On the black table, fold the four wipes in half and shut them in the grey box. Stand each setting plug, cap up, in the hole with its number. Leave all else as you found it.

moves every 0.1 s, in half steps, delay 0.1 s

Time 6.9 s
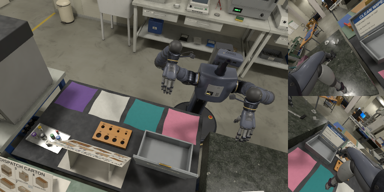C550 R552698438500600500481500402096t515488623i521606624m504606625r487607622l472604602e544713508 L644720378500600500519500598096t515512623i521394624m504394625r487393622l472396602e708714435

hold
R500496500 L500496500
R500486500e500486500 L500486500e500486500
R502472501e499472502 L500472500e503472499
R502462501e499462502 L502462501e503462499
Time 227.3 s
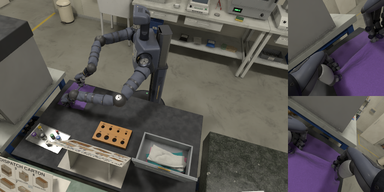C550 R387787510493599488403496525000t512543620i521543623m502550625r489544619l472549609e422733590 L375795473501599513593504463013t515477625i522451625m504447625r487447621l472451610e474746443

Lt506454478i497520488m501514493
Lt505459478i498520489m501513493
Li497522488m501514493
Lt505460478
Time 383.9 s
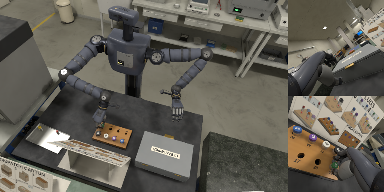C550 R445786418503600499455500411013t514531623i525560625m505559624r490543556l478541551e383725477 L567760419495570428504572569050t515485624i521421626m504421625r488420622l473418610e618690505

hold
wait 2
R497498501t503522493i497488496m500490496
Rt501508498i499496499m500497499
Rt500499500i500501500m500501500
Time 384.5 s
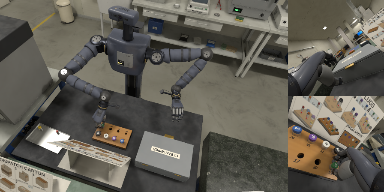C550 R445786418503600499455500411013t514531624i525560625m505559625r490543556l478541551e383725477 L567760419495569428504572569050t515485624i521421626m504421625r488420622l473418610e617690505

Rt500498500i500502500m500502500
R500500500t500497500i500503500m500503500 L502500501
Rt500497500i500504500m500504500
Rt500494500i499508500m501507500r500498504l500500503
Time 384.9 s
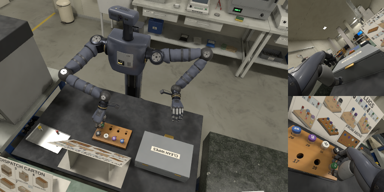C550 R444786418502600499455500411019t514528624i525562626m505561625r490543556l478541551e383725477 L567760419495569428504572569050t515485624i521421626m504421625r488420622l473418610e617690505

Rt501496500m501507500r500499504l500499503
Rt501498500r500498507l501498506
Rl500498504
Rr500500504l500500503
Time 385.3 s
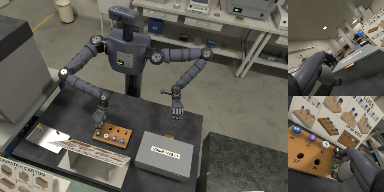C550 R444786418502600499455500411031t515523624i524570626m506569625r490541560l478540555e383725477 L567760419495569428504572569050t515485624i521421626m504421625r488420622l473418610e617690505

Rr500500502l500500502
Rr500500502
hold
Rr500500501l500500501
R500496500r500500501
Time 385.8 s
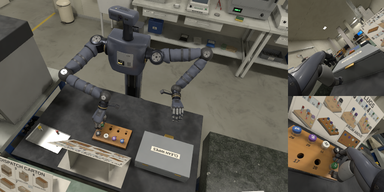C550 R445786418502600499455500411032t515523624i524570626m506570625r490540565l478539559e383725477 L567760419495569428504572569050t515485624i521421626m504421625r488420622l473418610e617690505

R499482502
R497466501
R492458502
R479456504501500503500
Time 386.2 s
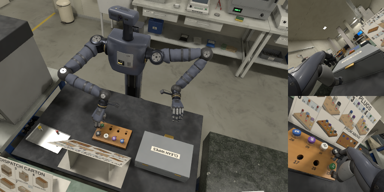C550 R444781418503600499455500411032t515523624i524570626m506570625r490540566l478539559e382723477 L567760419495569428504572569050t515485624i521421626m504421625r488420622l473418610e617690505

R451464508502500504500
R428474509502500504500t500499500i500499499 L497498501
R417486503501504503500t500504499i499497499m500498499 L497498501
R414492492500506500500t500501500i500499500m501500500
